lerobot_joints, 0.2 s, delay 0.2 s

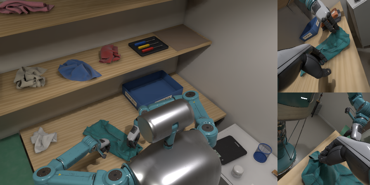R joints 87 34 -100 103 111 -50 -44, 372 -40 93, -12 0 -99, -21 98 3, 0, tips 13 42 124, 21 47 125, 3 50 125. L joints 82 55 -96 121 64 -43 16, 418 130 92, 0 0 -100, -54 84 0, 25, tips 15 -27 124, 21 -67 125, 4 -67 126. Torso joints 339. Base. Camera -402 471 1311, 63 -43 -65, -53 -85 4
{"right_j1.pos": 86.6, "right_j2.pos": 34.0, "right_j3.pos": -100.2, "right_j4.pos": 103.1, "right_j5.pos": 110.7, "right_j6.pos": -49.6, "right_j7.pos": -43.6, "right_grip.pos": 0, "right_thumb_x.pos": 12.6, "right_thumb_y.pos": 42.0, "right_thumb_z.pos": 124.4, "right_index_x.pos": 21.4, "right_index_y.pos": 47.4, "right_index_z.pos": 124.6, "right_middle_x.pos": 3.3, "right_middle_y.pos": 49.9, "right_middle_z.pos": 125.5, "left_j1.pos": 81.5, "left_j2.pos": 54.5, "left_j3.pos": -95.9, "left_j4.pos": 120.8, "left_j5.pos": 64.3, "left_j6.pos": -43.2, "left_j7.pos": 16.0, "left_grip.pos": 26, "left_thumb_x.pos": 15.0, "left_thumb_y.pos": -27.1, "left_thumb_z.pos": 124.4, "left_index_x.pos": 21.2, "left_index_y.pos": -66.8, "left_index_z.pos": 125.5, "left_middle_x.pos": 4.2, "left_middle_y.pos": -66.6, "left_middle_z.pos": 125.6, "t1.pos": 338.8, "forward.pos": 0.0, "left.pos": 0.0, "turn_left.pos": 0.0}

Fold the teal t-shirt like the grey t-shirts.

{"right_j1.pos": 87.7, "right_j2.pos": 33.2, "right_j3.pos": -98.8, "right_j4.pos": 102.2, "right_j5.pos": 113.0, "right_j6.pos": -51.9, "right_j7.pos": -42.3, "right_grip.pos": 0, "right_thumb_x.pos": 19.3, "right_thumb_y.pos": 77.4, "right_thumb_z.pos": 105.5, "right_index_x.pos": 18.1, "right_index_y.pos": 26.3, "right_index_z.pos": 112.9, "right_middle_x.pos": 4.7, "right_middle_y.pos": 37.0, "right_middle_z.pos": 118.1, "left_j1.pos": 81.5, "left_j2.pos": 54.5, "left_j3.pos": -95.9, "left_j4.pos": 120.8, "left_j5.pos": 64.3, "left_j6.pos": -43.2, "left_j7.pos": 16.0, "left_grip.pos": 25, "left_thumb_x.pos": 15.4, "left_thumb_y.pos": -27.2, "left_thumb_z.pos": 123.8, "left_index_x.pos": 21.2, "left_index_y.pos": -66.9, "left_index_z.pos": 125.2, "left_middle_x.pos": 4.2, "left_middle_y.pos": -66.7, "left_middle_z.pos": 125.8, "t1.pos": 338.9, "forward.pos": 0.1, "left.pos": 0.0, "turn_left.pos": 0.0}
